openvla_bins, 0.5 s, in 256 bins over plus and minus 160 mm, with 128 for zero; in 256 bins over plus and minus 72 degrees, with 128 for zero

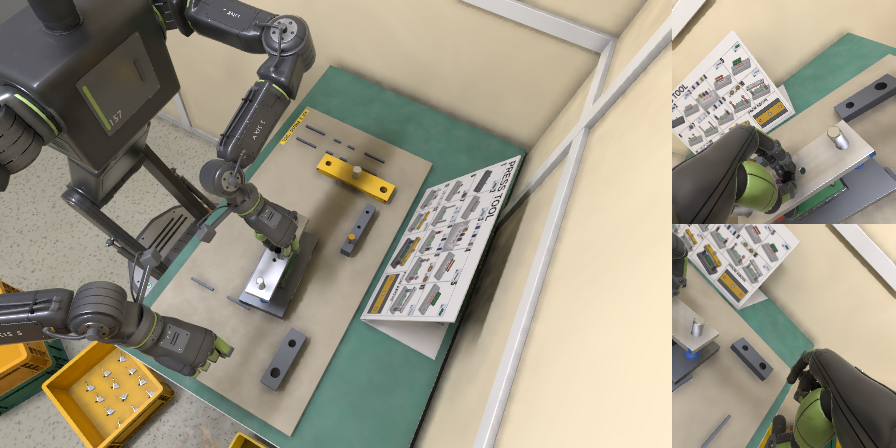R -243 227 757, -7 47 88, 96 26 -7, 26, tips 16 19 107, 17 75 108, 6 44 74, -10 40 66, -21 39 59. L -128 56 911, -6 46 89, -92 -36 13, 8, tips 15 -34 124, 24 -57 126, 6 -58 126, -10 -43 56, -22 -42 51. Base. Camera 972, 7 -46 -88

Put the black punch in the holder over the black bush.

128 128 128 128 128 128 69 128 128 128 128 128 128 128 128 128 128 128 128 128 128 128 128 128 128 128 128 128 87 127 142 129 129 117 129 128 114 128 128 131 131 128 129 132 128 128 128
